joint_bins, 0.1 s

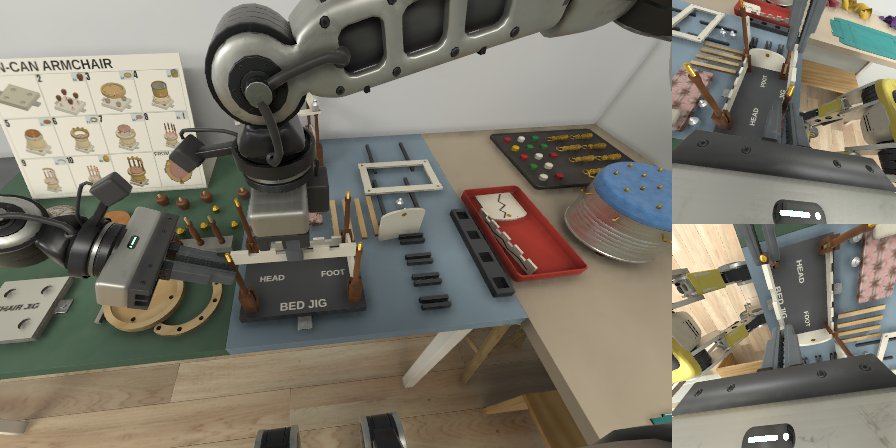R joints 113 11 -102 110 -71 76 5, 323 20 169, 0 0 -100, 100 -1 0, 4. L joints 82 76 -101 126 -44 38 -74, 324 116 130, -1 -87 -50, -100 1 0, 8. Torso joints 374. Base. Head -6 49. Camera 116 -10 444, 66 -7 -75, -11 -99 0

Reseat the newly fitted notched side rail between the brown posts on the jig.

125 128 125 129 124 125 129 0 128 129 128 128 128 128 127 0 128 128 128 128 128 128
